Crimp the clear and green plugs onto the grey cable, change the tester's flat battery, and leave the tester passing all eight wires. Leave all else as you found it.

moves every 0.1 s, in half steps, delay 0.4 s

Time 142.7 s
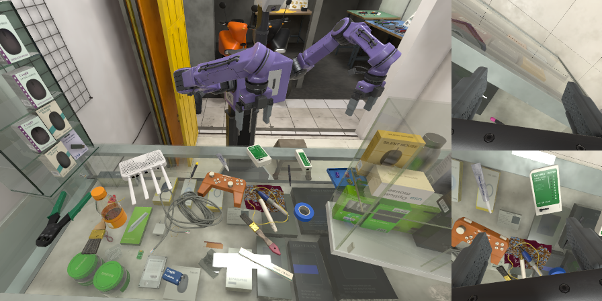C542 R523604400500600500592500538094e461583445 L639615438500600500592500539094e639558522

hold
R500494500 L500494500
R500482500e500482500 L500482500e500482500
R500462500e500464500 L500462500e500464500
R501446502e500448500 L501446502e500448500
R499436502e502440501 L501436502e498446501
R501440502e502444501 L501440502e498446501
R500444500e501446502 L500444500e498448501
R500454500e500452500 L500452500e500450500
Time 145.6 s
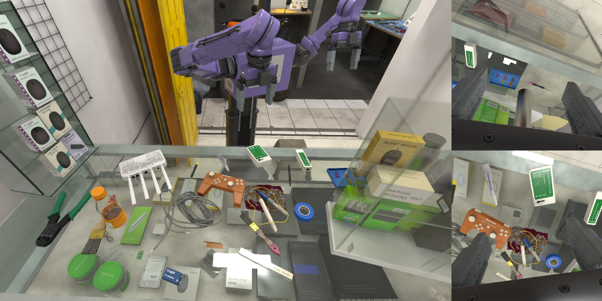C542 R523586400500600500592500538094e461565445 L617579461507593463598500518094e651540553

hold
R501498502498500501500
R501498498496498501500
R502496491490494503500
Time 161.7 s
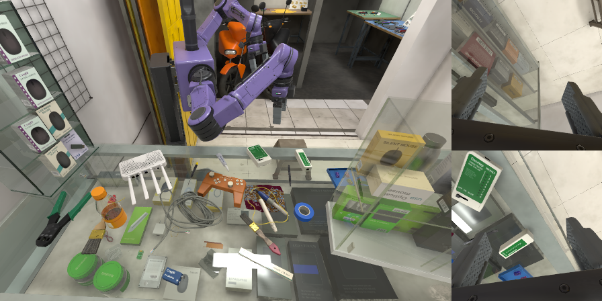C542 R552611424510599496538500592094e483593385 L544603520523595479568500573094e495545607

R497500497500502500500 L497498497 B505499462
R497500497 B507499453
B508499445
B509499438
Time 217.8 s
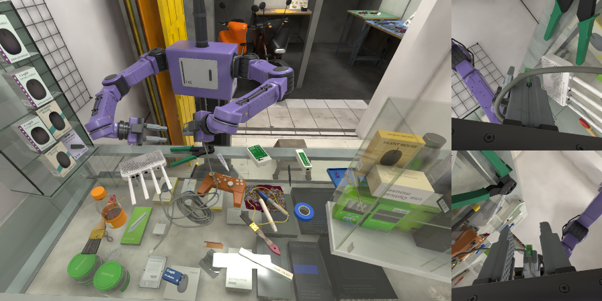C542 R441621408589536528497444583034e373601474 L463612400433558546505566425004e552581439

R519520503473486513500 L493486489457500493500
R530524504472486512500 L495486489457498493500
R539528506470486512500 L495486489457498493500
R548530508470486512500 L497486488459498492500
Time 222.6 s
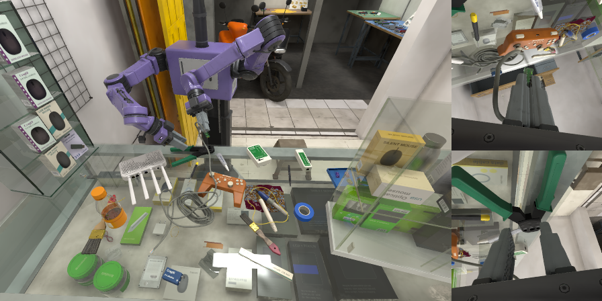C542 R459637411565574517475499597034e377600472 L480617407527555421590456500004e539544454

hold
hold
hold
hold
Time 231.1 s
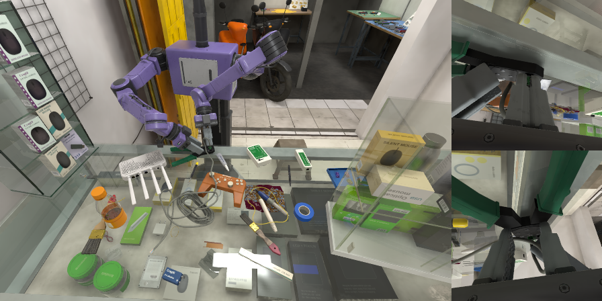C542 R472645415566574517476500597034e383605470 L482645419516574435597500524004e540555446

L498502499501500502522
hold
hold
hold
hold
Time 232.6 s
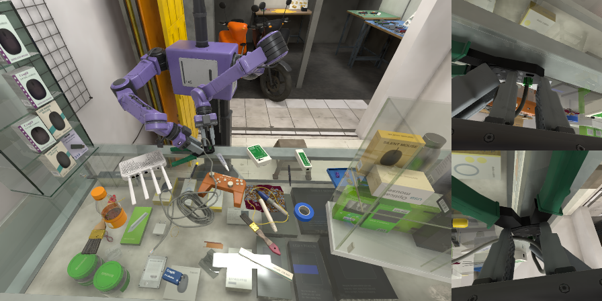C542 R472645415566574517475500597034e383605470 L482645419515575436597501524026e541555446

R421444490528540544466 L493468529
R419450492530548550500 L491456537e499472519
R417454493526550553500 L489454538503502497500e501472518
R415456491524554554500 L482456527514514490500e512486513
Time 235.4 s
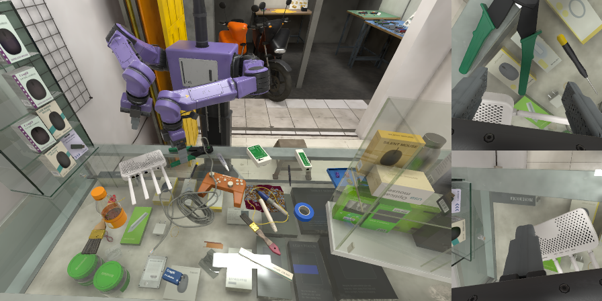C542 R413612409462592510592535520000e395554477 L453638398500600500549500413094e529579436

L496548501e501526498
L500544500498500501468e497526495
L501530502e499520496
hold
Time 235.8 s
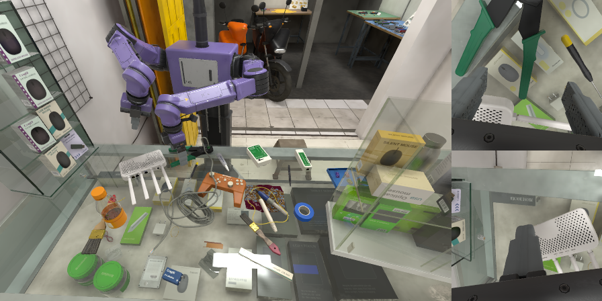C542 R413612409463592510592535520000e395554477 L453642399500600501551500414094e528581435

hold
L500500500
hold
hold
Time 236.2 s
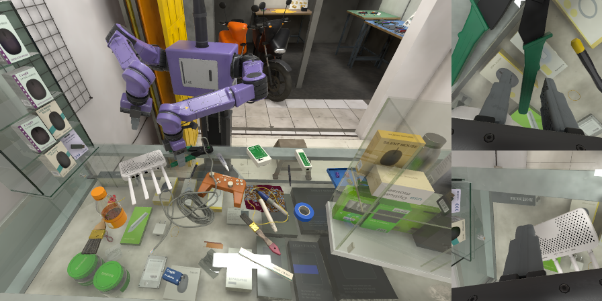C542 R413612409463592510592535520000e395554477 L452650399500600500551500414038e527585435

hold
L500500500500500500462
hold
hold
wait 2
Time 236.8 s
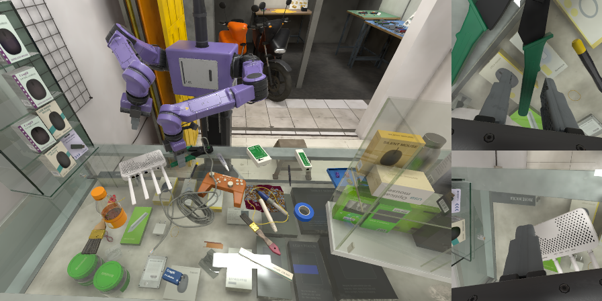C542 R413612409463592510592535520000e395554477 L452650399500600500551500414038e528585435

hold
hold
hold
L501500502
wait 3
L499488504487500497500
L499474504472500495500
L498466507461500492500
L498464509459498492500
L499464511461498492500e502462508
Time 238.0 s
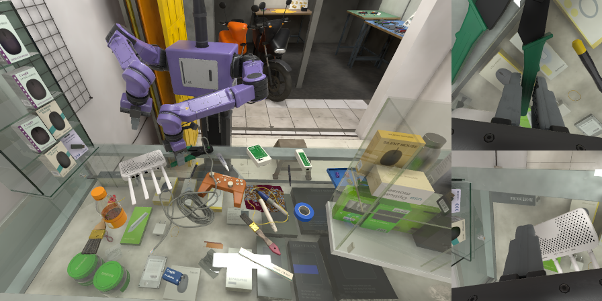C542 R413612409463592510592535520000e395554477 L452650399500600500551500414018e528585435

L499464511461500492500
L499466513460500490500
L498468515461500492500
L497470519461500492500e480464511
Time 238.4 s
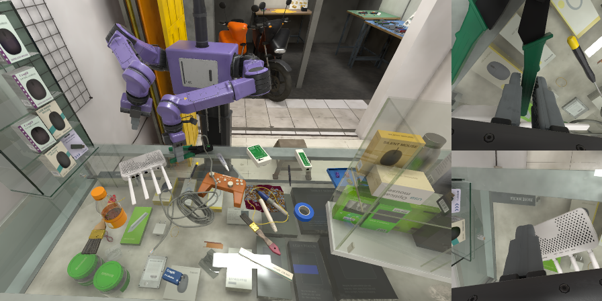C542 R413612409463592510592535520000e395554477 L452645400504597476551477417018e530577436

R503500503 L497472519461500492500
R527502507503500497500 L497474521460500490500
R555506512506500492500 L495474522461498492500
R576508515508500490500 L496476524461498492500e455466518
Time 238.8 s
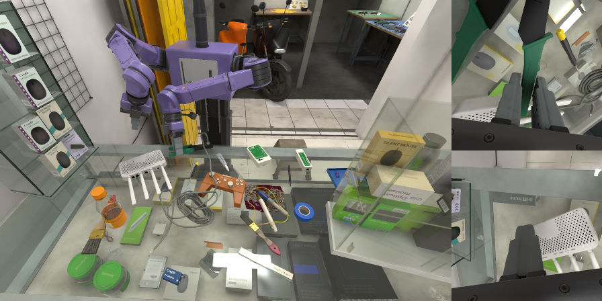C542 R413612409463592510592535520000e395554477 L452640401508589455550457424018e528572437

R583508517508500490500 L498478525459498492500e449468520
R583506517508500492500 L497480528458500490500e444470523
R579508518508500492500 L495482528459500492500e437470529
R571510517506500490500 L496484530461500492500e430474533
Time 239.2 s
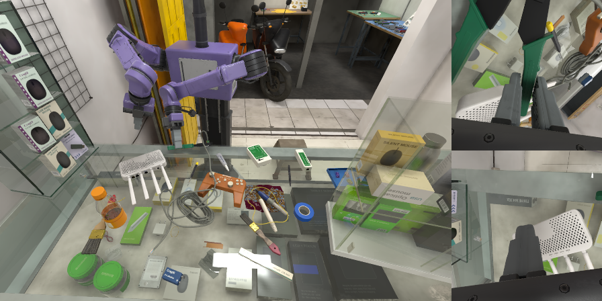C542 R417613410464593512592533520000e397554477 L451635405511574434547437438018e524565440

R561514513506500492500 L496486530461500492500e427478536
R544522509504500493500 L496488530460500490500e418480542
R529532507 L495492528461500492500e415486547
R513538503 L497496521474498495500e439492537
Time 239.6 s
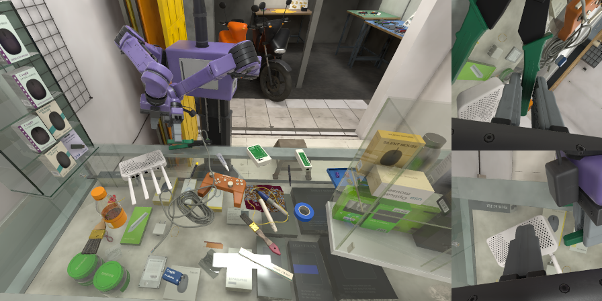C542 R434615413470594517594526522000e406556474 L450631410515551415544420460018e511559445

R505538503 L497498511e470500518
R502528499 Le493502504
hold
hold
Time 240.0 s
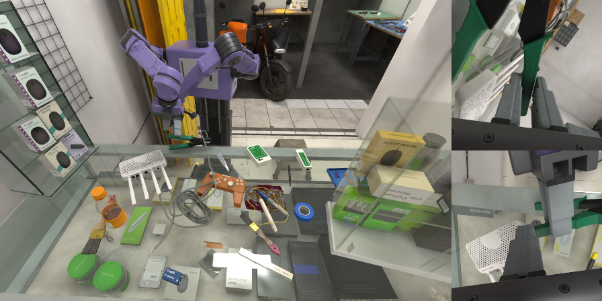C542 R441619414474595519595522522000e409558473 L449629415516527405540410481018e497556453

hold
L501500502499500498500
R499502502 L501502502
R495512503502502493500 L499508502502502491500
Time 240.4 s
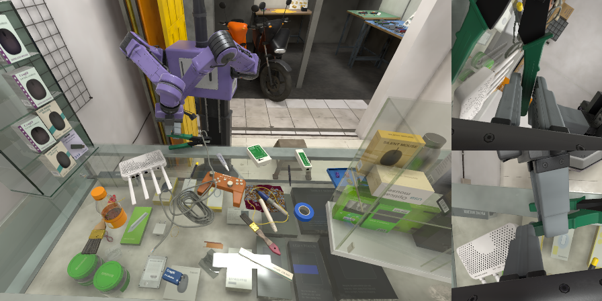C542 R442623414474595519595522522000e408560472 L449629416517525405539410484018e497556453

R493522504502504485500 L497516503504504484500
R488528503503506481500 L495522503505504478500
R488528503505506478500 L493526504507504478500
R488526503505506480500 L495524503505504480500
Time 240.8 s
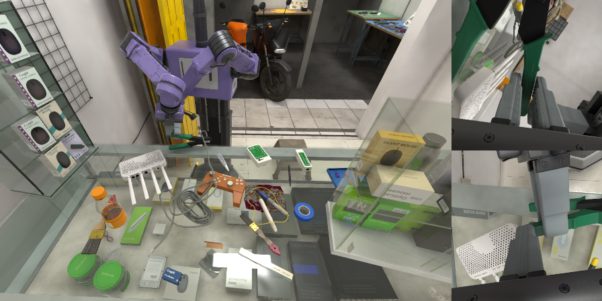C542 R442624415474595519595522522000e408560472 L449629416517524404539409484018e497556453

R490526503504504482500 L497522503506504482500e492520494
R492526502502504485500 L497526503505504480500e492522492
R494528502501502489500 L499528502507506478500
R496528501502502491500e476520496 L499530502507506478500
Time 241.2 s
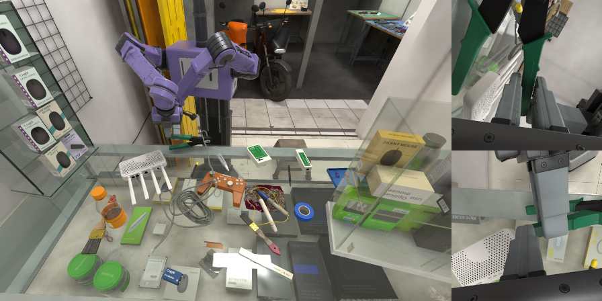C542 R440627416484596522597511520000e402561472 L448631416517524404528406482018e494557453

R498528501502502493500 L501530502507506478500
R498528499 L500530500
hold
L501526498510500491500
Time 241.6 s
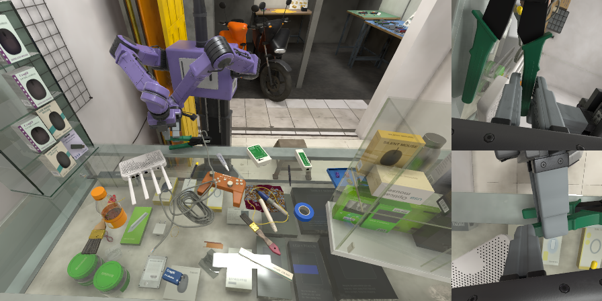C542 R439631416495597523598501518000e396563472 L447634417517523404516403480018e493560453

L501526498
hold
R499526496 L501528498
R499546496 L500540500510502489500
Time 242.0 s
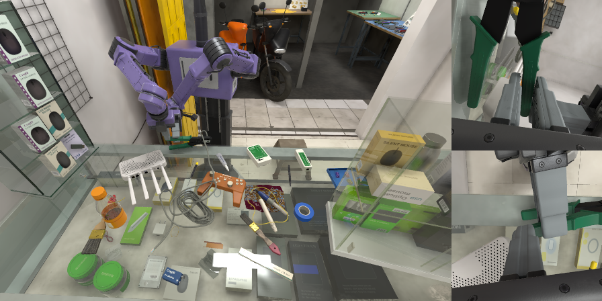C542 R439632417498597523599498517000e394565472 L447635417516521404509402481018e492562453

R499568496 L500552500511502487500e495538483
R497506490502500499510 L497504490502500499500e500500500
R496504486502500499505
L499504488504498501500
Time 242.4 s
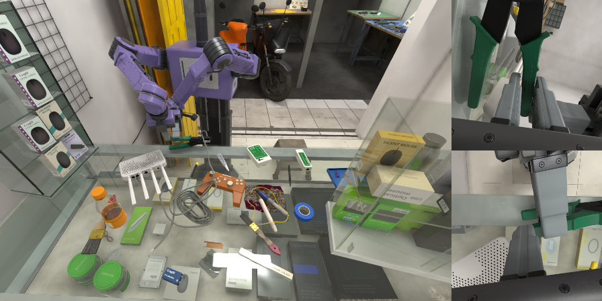C542 R439632417498597523599498516000e394565471 L447635417516521404508402480019e492562453

R496504491
hold
hold
R499510502499500498500 L503514497505500495500
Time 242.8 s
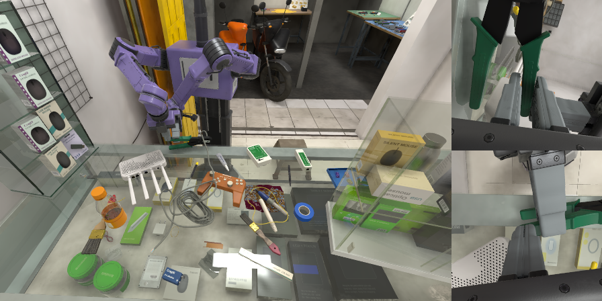C542 R439632416498597524599498516000e394565471 L447635417516520403508402481018e491562453

R499518504501500498500 L505524497508500492500
R497522505 L505530497511500487500
R499532504 L505538495511500480500e500526485
R499556502504498499500 L507552494513500480500e502544477
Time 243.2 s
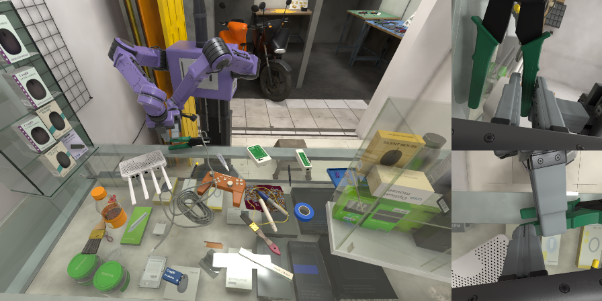C542 R439632415498597524599498516000e394565471 L446635416516521404509402480018e491561453

R499580502 L507564494e504558470
R498582501 L506564492e507552473
R495508483502500499500 L495508483504500499500
R495508483
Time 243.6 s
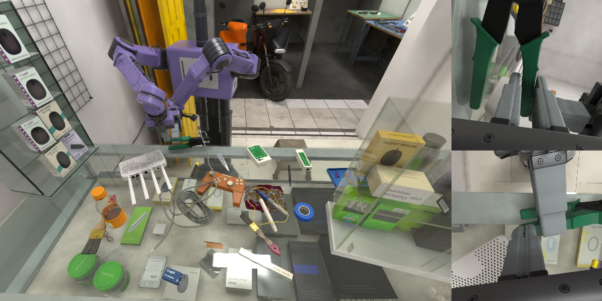C542 R439633416499598522599497516000e393565471 L446635417516519403505402481019e491562453

R496508485
R498508492499500498500
hold
R501512502499500498500 L502514501505500495500
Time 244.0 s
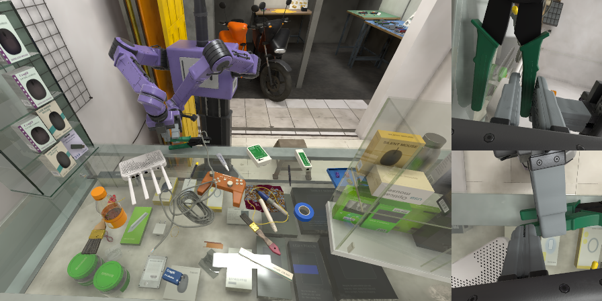C542 R439633416499597523599497517000e394565471 L447636417516519403505402481019e491564452

R502518506503502495500 L506522507511498495500e505512488
R504524509505502495500 L508530508514500492500
R503530510 L508536508514500484500
R502548506 L507548504513502480500
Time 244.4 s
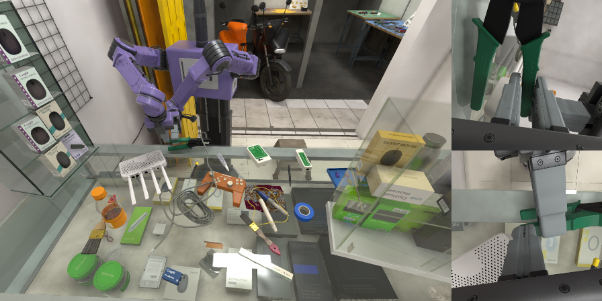C542 R438633415499597522599497516000e394565471 L446636416516519403505402482018e491563452

R501574502 L506564500e493540487
R500592500 L506572498e499548480
R498504484502500499500 L498506484504500499500
hold
